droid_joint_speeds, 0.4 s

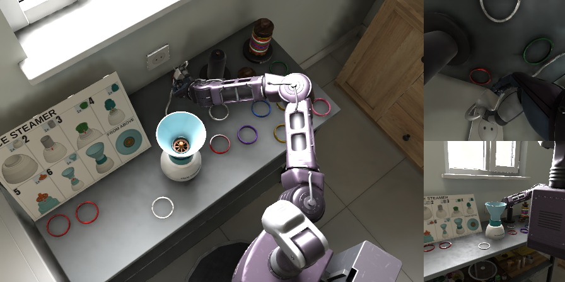R joints 103 64 -124 95 43 -44 -79, 597 -414 96, 83 -53 -14, 4 32 -95, 35, tips 12 14 104, 20 63 105, 5 61 105, -8 37 47, -18 35 43. Torso joints 609. Base. Camera 167 222 1306, 16 -37 -91, -84 -53 7

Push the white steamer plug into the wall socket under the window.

[0.02, -0.35, -0.02, -0.28, 0.20, -0.36, -0.56, 0.75, 0.002, 0.006, 0.000, 0.000, -0.003, 0.000, 0.001, -0.005, 0.000, 0.000, 0.000, 0.000, 0.000, 0.000, 0.000, 0.001, 0.000, 0.000, 0.000]
